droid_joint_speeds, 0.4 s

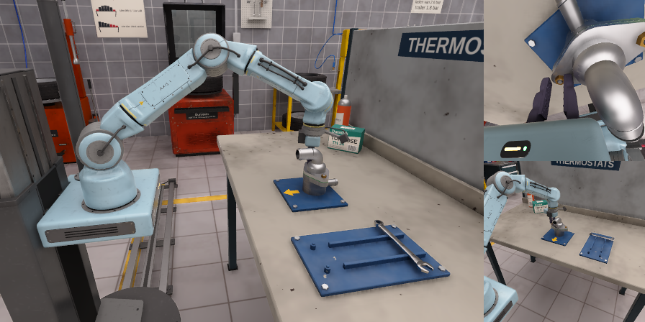R joints -12 50 -31 74 6 75 158, 678 -47 94, 0 1 -100, -35 -94 -1, 20. Torso joints 496. Base. Camera 312 -816 440, 17 90 -39, 98 -19 0

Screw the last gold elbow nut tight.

[0.14, -0.04, 0.25, -0.03, -0.19, -0.04, -0.66, 0.72, 0.001, 0.000, 0.000, 0.000]
